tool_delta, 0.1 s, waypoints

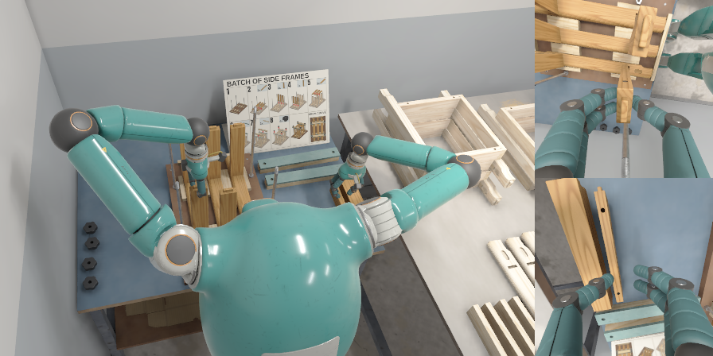R 343 1222 992, -6 100 -1, -99 -6 -15, 27, tips 0 -23 145, 12 21 147, -12 21 147. L -130 1052 842, -1 100 2, 34 2 -94, 13, tips 0 16 145, 12 -14 146, -12 -14 146. Base. Camera 1360, 5 76 65, 100 -7 0

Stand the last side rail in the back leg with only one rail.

R507481525506499492499t500500500i500500501m500500501 L499508502499500510487t500478490i500516494m500518492 B500500500
